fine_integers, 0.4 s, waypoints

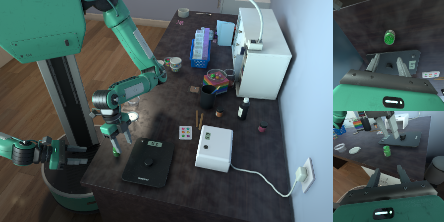R 434 20 40, 9 91 -39, 99 -10 0, 51. L 475 178 76, 28 13 -95, -55 84 -5, 52. Camera 1143 90 857, -68 28 -68, 38 93 0
43357,1958,3961,-15873,-14390,-10523,5052,47484,17800,7583,-8195,27088,630,5183

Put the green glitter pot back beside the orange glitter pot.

43355,1970,3970,-15869,-14395,-10531,5052,43584,14282,6544,-5913,26454,1215,5183
